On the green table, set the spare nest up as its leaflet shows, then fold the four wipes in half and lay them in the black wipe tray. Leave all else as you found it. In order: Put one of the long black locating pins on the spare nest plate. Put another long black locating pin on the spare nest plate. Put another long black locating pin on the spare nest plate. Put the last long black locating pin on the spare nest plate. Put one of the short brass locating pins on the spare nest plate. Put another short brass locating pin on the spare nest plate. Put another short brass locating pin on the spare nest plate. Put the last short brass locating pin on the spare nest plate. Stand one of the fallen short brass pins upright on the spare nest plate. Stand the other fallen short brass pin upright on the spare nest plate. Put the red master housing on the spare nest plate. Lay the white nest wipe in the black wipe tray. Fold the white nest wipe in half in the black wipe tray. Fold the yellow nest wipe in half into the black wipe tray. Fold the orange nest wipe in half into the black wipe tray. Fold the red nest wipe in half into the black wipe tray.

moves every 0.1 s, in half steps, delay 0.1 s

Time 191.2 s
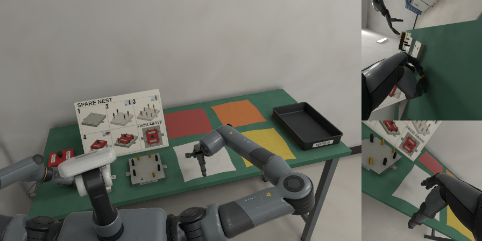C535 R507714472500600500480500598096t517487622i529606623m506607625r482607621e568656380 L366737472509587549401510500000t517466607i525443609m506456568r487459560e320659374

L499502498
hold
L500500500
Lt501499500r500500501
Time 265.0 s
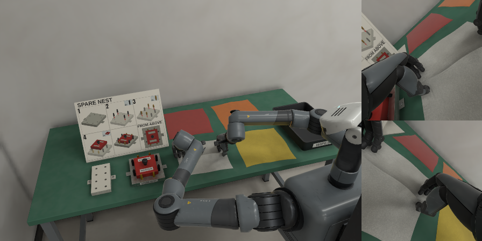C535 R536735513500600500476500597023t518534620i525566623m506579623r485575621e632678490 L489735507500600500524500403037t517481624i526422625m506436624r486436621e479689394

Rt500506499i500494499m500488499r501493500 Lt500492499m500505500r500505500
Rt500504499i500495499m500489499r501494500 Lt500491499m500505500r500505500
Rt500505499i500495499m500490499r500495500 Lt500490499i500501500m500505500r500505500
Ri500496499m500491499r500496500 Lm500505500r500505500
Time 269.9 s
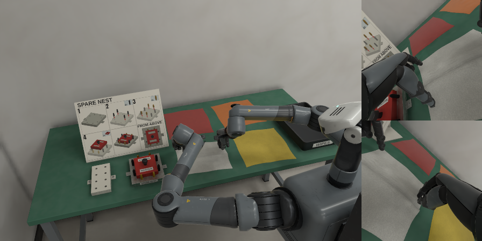C535 R536728513499600500476500597000t517545622i524558624m506553625r487551621e633674491 L488727507500600500524500403070t517512622i529395624m506457576r487460567e479686394

Rt497465504i503531503m500486470r501484477
Rt496453500i503536500m500491462r500485458
Rt502466498i503531497m500500465r499496456
Rt503474495i502518496m500504480r499503472
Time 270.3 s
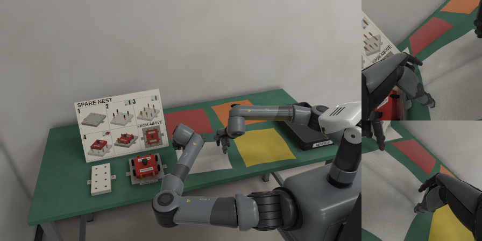C535 R536728513499600500476500597044t513506626i528593627m506540590r488534587e633674491 L488727507500600500524500403071t517513622i529395624m506457575r487460566e479686394

hold
Rm500501497r500502496
Rm500501499
hold
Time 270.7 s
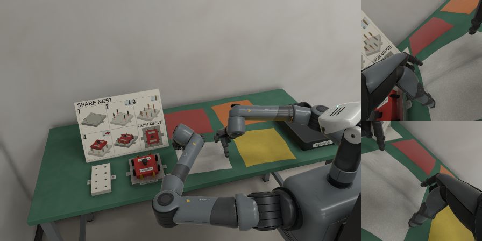C535 R536728513499600500476499597069t517488622i529603625m506543576r487539569e633674491 L488727507500600500524500403071t517513622i529395624m506457575r487460566e479686394

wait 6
Ri500502499
hold
hold
hold
hold
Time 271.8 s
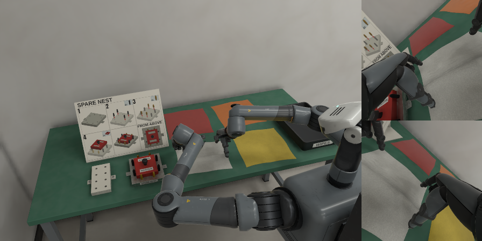C535 R536728513499600500476500597069t517487622i529601625m506544575r487540567e633674491 L488727507500600500524500403071t517513622i529395624m506457575r487460566e479686394

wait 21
Rt500511502i500498500 Lt500489502i499509501
Rt500516502i499492500 Lt500483502i499514501
R502500499t500517501i499491499 L499500498t500483502i499515501
Rt500512500i499493499 Lt500487500i499512500
Rt500511500i499493499 Lt500487500i499512500
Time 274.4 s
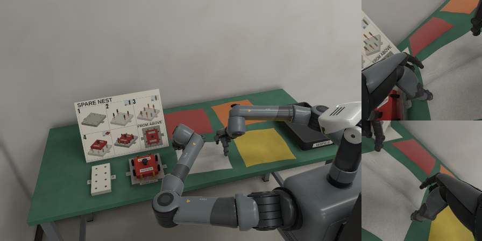C535 R536728513499600500476499597047t517504624i528591625m506544575r487540567e633674491 L488727507500600500524500403047t517496624i527410625m506457575r487460566e478686394

Rt500513500i499489500 Lt500486500i499511500
Rt500507500i499489500 Lt500493500i499512500
Ri499488500 Li500502500m500500499
Rt500501500i500495500 Lt500504500i500501500
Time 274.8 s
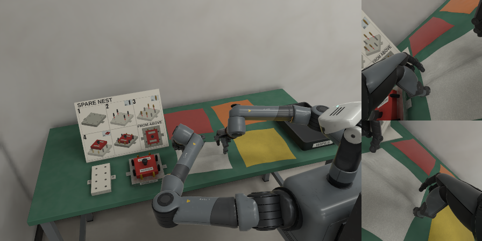C535 R536728513499600500476500597029t517515624i526578625m506544575r487540567e633674491 L488727507500600500524500403027t517484624i526425625m506456575r487460566e478686394

Rt500501500i500495500 Lt500499500i500503500
Rt500502500 Lt500497500
Rt500503500 Lt500495500
Ri500496500m500500499r500500499 Li500503499
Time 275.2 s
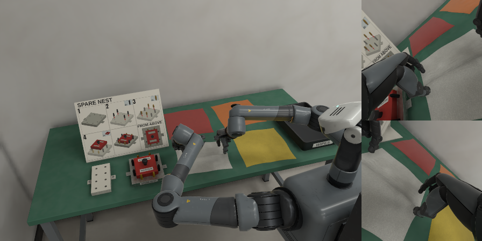C535 R536728513499600500476500597026t517517624i526574625m506544575r487540567e633674491 L488727507500600500524500403025t517483624i526427625m506456574r487460566e478686394

Rt500501500i500499500 Lt500499500i500500499
Rt500502500 Lt500499500i500499500
R501500497 L501500497
R502502495i500501500m500500501 L502502495
R501504493 L502504495
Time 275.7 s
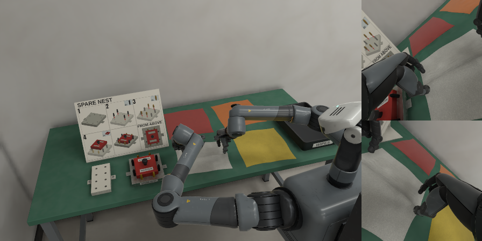C535 R536728513499600500476500597023t517519624i526572625m506544574r487540566e633674491 L488728507500600500524500403023t517481624i526427625m506456574r487460566e478686394

R501504493499500498500 L501504493
R502504490r500500501 L501506493500502500500
R502504490 L503506492
R503504492 L503504492
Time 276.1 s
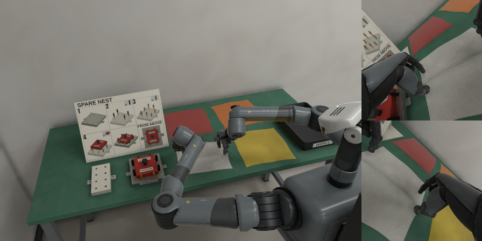C535 R537729511500600500476500597022t517520624i526573625m506544575r487540566e633674491 L489729505500600500524500403023t517481624i526427625m506456574r487460566e478686392

R503504492 L501504493
R503504492 L501506493
R503504492 L500508496
R502506495 L501508497
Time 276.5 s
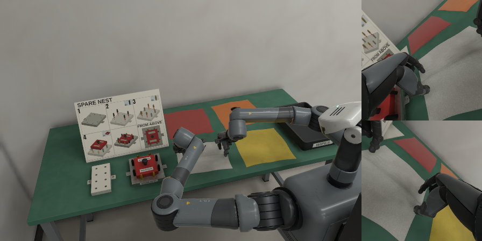C535 R537730510500600500476500597022t517520624i526573625m506544575r487540567e633675491 L489730504500600500523500403023t517481624i526427625m506456574r487460566e478686390

R501508497 L502508499
R499508498 L502508499
R499508498 L500506500
R500506500500502500500 L500506500
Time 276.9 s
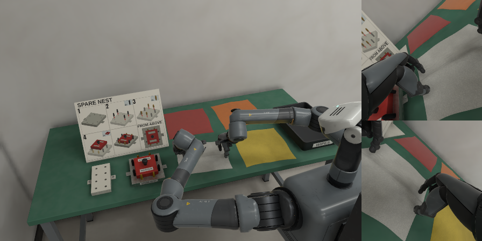C535 R538731509500600500476500597022t517520624i526573625m506544575r487540567e634675491 L489732503500600500524500403023t517481624i526427625m506456574r487460566e478686390

R502504499
L500504500
R500502500
hold
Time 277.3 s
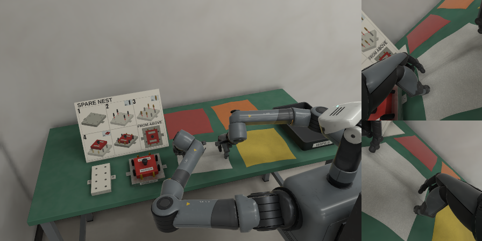C535 R538732509500600500477500597022t517520624i526573625m506544575r487540567e633676491 L489733504500600500523500403023t517481624i526427625m506456574r487460566e478687390

hold
hold
R502504499 L501504497
R502508499 L501508497
R500512500 L500512500
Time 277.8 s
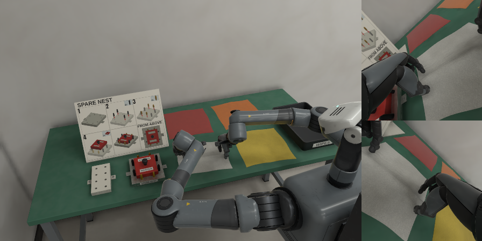C535 R538733509500600500477500597022t517520624i526573625m506544575r487540567e633676491 L489733503500600500523500403023t517481624i526427625m506456574r487460566e478687390

R500510500 L501510502
R500508500 L500508500
R500506500 L500506500
L500508500
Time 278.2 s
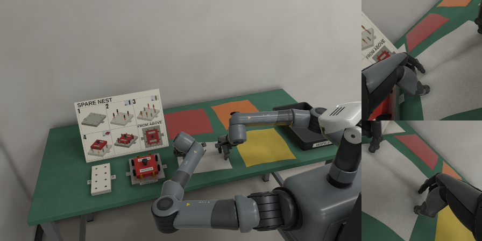C535 R538735509500600500477500597022t517520624i526573625m506544575r487540567e633677491 L489735503500600500523500403023t517481624i526427625m506456574r487460566e478688390

R500506500
hold
Rt500499500
Rt499496500i500502500 Lt499503499i500497500
Rt500490500i501508500 Lt500510499i501490500
Rt499485500i501513500 Lt499514499i501486500
Rt499484499i501514499 Lt500513500i502484501
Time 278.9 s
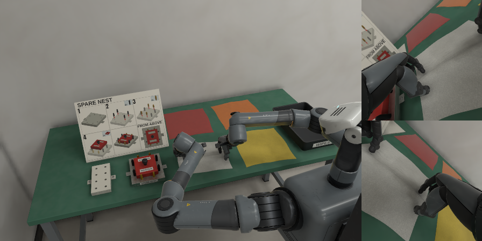C535 R538735509500600500477500597027t517517623i526576625m506544575r487540567e633677491 L489735503500600500524500403028t517486623i526426624m506456574r487460566e478688390

Rt499486499i501511499 Lt500505500i501485500
Ri501507499 Lt500499501i501487500
Rt500497500i500499500 Li501488499
Rt501506501i500492501m500500499r500500499
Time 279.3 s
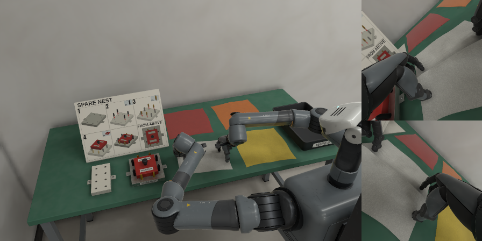C535 R538735509500600500477500597045t516505623i527589624m506544575r487540567e633677491 L489735503500600501523501403041t517494623i527417625m506456574r487460566e478688390

Rt501512501i499487501m500500497r500500497 Lt500498500
Rt501514500i499487500 Lt501497500i500505501
Rm500500497r500500497 Lt501493500i499512501m500500498r500500498
Rt501510499i500492499m500500497r500500497 Lt501489500i499516501m500500497r500500497
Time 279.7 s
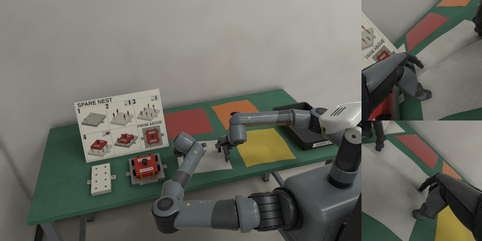C535 R538735509500600500477500597035t517511624i527580625m506544573r487540565e633677491 L489735503500600500523500403045t516493624i528408624m506456574r487460566e478688390

Rm500500497r500500497 Lm500500497
Ri500496500m500500497r500500497 Lt500492500i499512500m500500497r500500497
Rm500500497r500500497 Lt500494499i499510499m500500497r500500497
Rt500504500m500500497r500501498 Lt500497500i499507499m500500497
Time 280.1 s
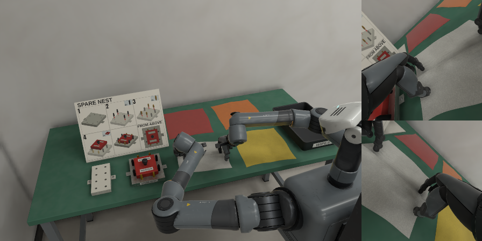C535 R538735508500600500477500597026t517517623i526573624m506544569r487540561e633677491 L489735504500600501523501403031t517484624i527418625m506456571r487460563e478688390

Rm500500499 Lm500500497r500500497
Rm500500501r500501501 Lt500499500i500505500m500500497r500499498
Ri500499500m500500503r500500503 Lm500499499
Lm500500501r500499501
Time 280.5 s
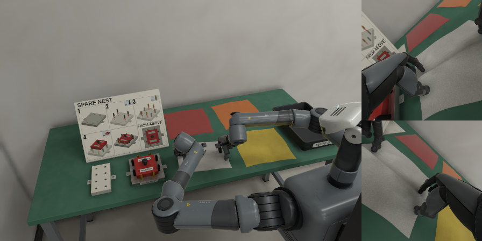C535 R538735509500600500477500597023t517519623i526573625m506544567r487541559e633677491 L489735504500600501523501403025t517481623i526423625m506456567r487459560e478688390

Rt500501500m500500503r500500503 L499506498m500500503r500500502
R499502503i500499500r500500502 L499502498m500500503r500501503
R499498503i500500501m500500502r500500502 L498498501m500500503r500501503
R500492504m500500502 L497494503t500503500i500501500m500500506r500501505
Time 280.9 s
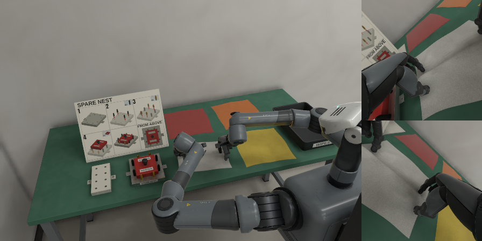C535 R538735509500600500477500597023t517519623i526572625m506544571r487541563e633677491 L489735504500600501523501403025t517481623i526423625m506456569r487459561e478688390

R499492507 L499494507t500509500i501494500
R498498510t499497500i500503499m500500503r500499503 L499498509t500510500i501491500r500500503
R499502507t500491500i501509499 L499502507
R499506503t500489500i501511499 L500504504
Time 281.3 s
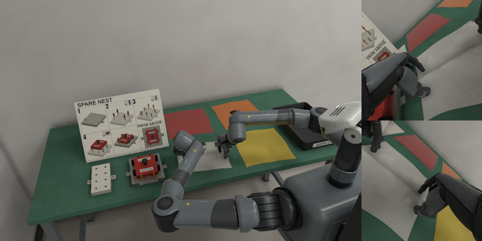C535 R537734510500600500477500597024t517518623i526574625m506544574r487540566e633676490 L489734505500600500523500403035t517489623i527418625m506456575r487460566e479688392

Ri501508500 L501504502
Rt500496500 L500502500
hold
hold
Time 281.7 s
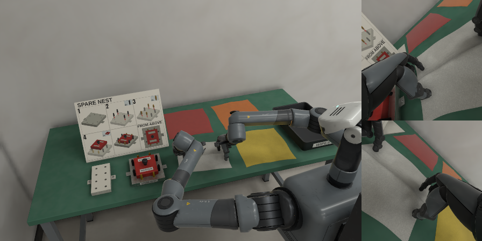C535 R537734511500600500477500597039t517509623i527584625m506544575r487540567e633677490 L489735505500600500523500403038t517491623i527416625m506456575r487460567e479689392

Rt500503500i500499500 Lt500497500i500501500
Rt500507500i500495500 Lt500494500i500505500
hold
Ri500495500 Li500505500
Ri500495500 Lt500497500i500505500
Rt500502500i500495500 Li500505500
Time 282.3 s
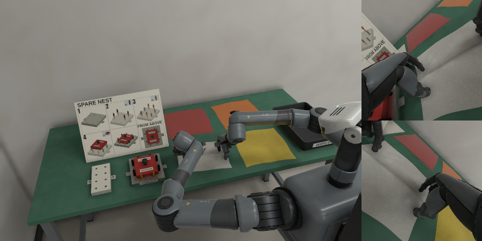C535 R537734511500600500477500597030t517515623i526579625m506544575r487540567e633677490 L489735505500600500523500403031t517486623i527420625m506456575r487460567e479689392

Rt500503500i500495500 Lt500497500i500505500
Rt500504500i500495500 Lt500497500i500505500
Rt500504500i500495500 Lt500497500i500505500
Rt500504500i500496500 Lt500497500i500506500
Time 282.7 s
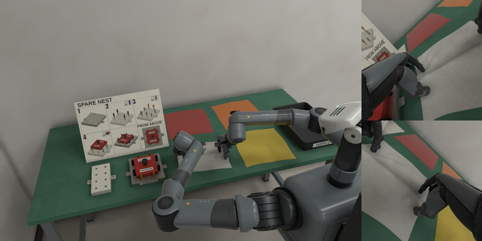C535 R537734511500600500477500597024t517518623i526573625m506544575r487540567e633677490 L489735506500600500523500403027t517483623i526423625m506456575r487460567e479689392

Rt500504500i500495500 Lt500497500i500506499
Ri500495500 Lt500497500i500507499
Rt500504500i500495500 Lt500497500i500506500
Rt500504500i500495500 Lt500497500
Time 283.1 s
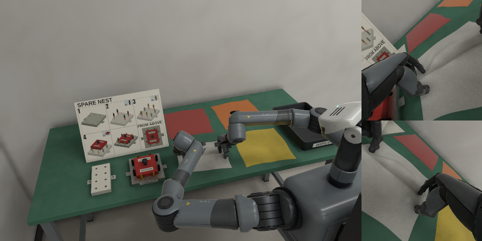C535 R537734511500600500477500597017t517522623i525567625m506544575r487540567e633677490 L489735505500600500523500403021t517479623i526429625m506456575r487460567e479689392

Rt500504500i500495500 Lt500497500i500505500
Rt500504500i500495500 Lt499497500i499507499
Rt500504500i500495500 Lt499496500i499507499
Rt500504500i500495500 Lt500496500i500506499
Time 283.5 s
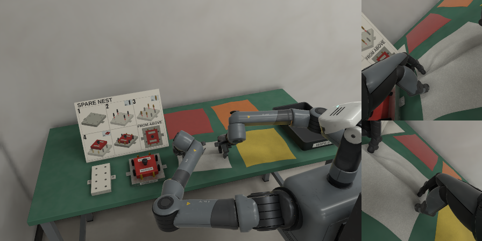C535 R537734511500600500477500597010t517526623i525561625m506544575r487540567e633677490 L489735506500600500524500403016t517476623i525432625m506456575r487460567e479689392

Rt500504500i500495500 Lt500496500i499505500
Rt500504500i500495500 Lt500496500i499505500
Rt500504500i500494500 Lt500496500
Rt500504500i500494499 Lt500496500i499507499
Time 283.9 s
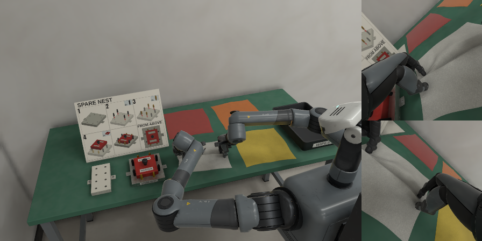C535 R537734511500600500477500597002t517531623i524555625m506544575r487540567e633677490 L489735505500600500524500403009t517471623i525437625m506456575r487460567e479689392

Rt499504500i499494498 Lt500496500i499507499
Rt500505500i500495498 Lt500496500
Rt500505500 Lt500496500i499506500
Rt500506500 Lt500495500
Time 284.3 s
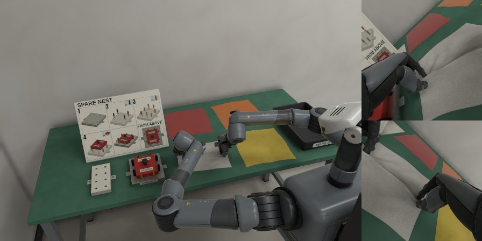C535 R537734511500600500477500597000t517535624i524550624m506544575r487540567e633677490 L489735505500600500524500403002t517468624i524443625m506456575r487460567e479689392

Rt500507499i500497499 Lt500495500i499506500
Rt500505499i500499500 Lt500495500i499507499
Rt501509497i500494498m500500498r500501498 Lt500494500
Rt501509497i499492497m500500497r500500497 Lt500493499i500503499
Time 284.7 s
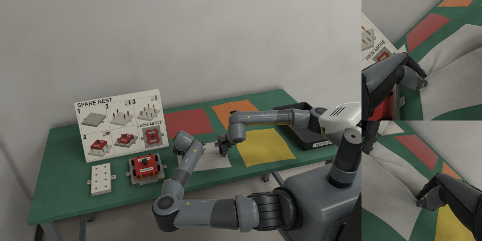C535 R537734510500600500477500597000t516536624i524551625m506544575r487540567e633676490 L489735505500600500524500403000t516464624i524446626m506456575r487460567e479688392

Rt501509497 Lt501494498i500507498
Rm500500497r500500497 Lt501490497i499512496m500500497r500500498
Rm500500497r500500497 Lt501489497r500500497
Rm500500497r500500497 Lt501489497m500500497
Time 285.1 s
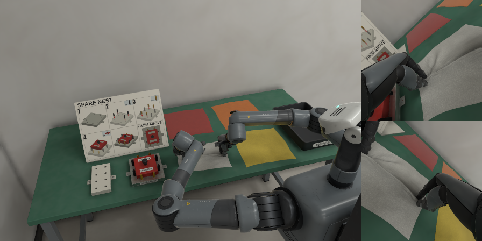C535 R537734510500600500477500597000t516537624i524551625m506544572r487540564e633677490 L489735505500600500524500403000t516464624i524448625m506456575r487460566e479688392

Rm500500497r500500497 Lm500500497r500500497
Rm500500497 Lm500500497r500500497
Rm500500497r500501498 Lm500500497
Lm500500497r500500497
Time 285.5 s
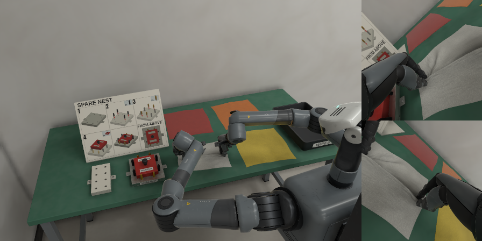C535 R537734510500600500477500597000t516537624i524551625m506544568r487540560e633677490 L489735505500600500524500403000t516463624i524448625m506456570r487460562e479688392

Rr500501499 Lm500500497
Rr500501499 Lm500500497r500499498
hold
Rm500501499 Lr500499499
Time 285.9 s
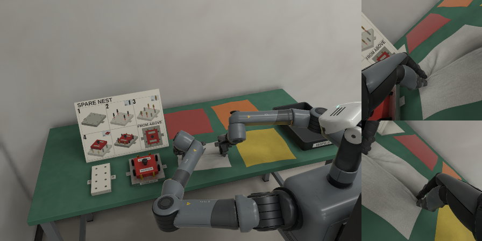C535 R537734510500600500477500597000t516537624i524551625m506544566r487542558e633677490 L489735505500600500524500403000t516463624i524448625m506456566r487459559e479688392

Lr500499499
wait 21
R500496500 L498498501
R500490500 L500490500
R498484501 L501484502
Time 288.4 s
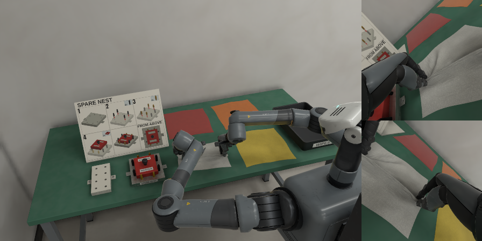C535 R537733510500600500477500597000t516538624i524551625m506545565r487542558e633676491 L489734505500600500524500403000t516463624i524449625m506456566r487458558e479688392

R498480501 L501480502
R500478500 L503478501
R500478500 L503478501
R497478499 L503478501
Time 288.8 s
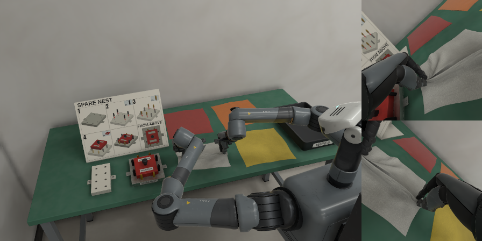C535 R537729510500600500477500597000t515538624i524551625m506545565r487542558e633674491 L489730505500600500523500403000t516463624i524449625m506456566r487458558e478687392

R497480499 L503480501
L502488499
hold
R501500502
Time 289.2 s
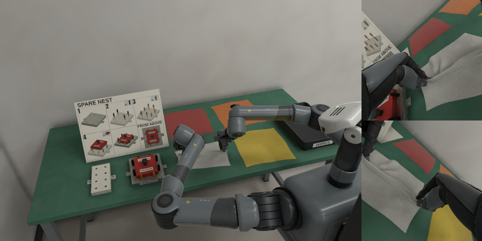C535 R537726510500600500477500597000t515538624i524551625m506545565r487542558e633673490 L489727505500600500523500403000t516463624i524449625m506456566r487458558e478686392

hold
hold
hold
R500496500 L500496500
R500490500 L500490500
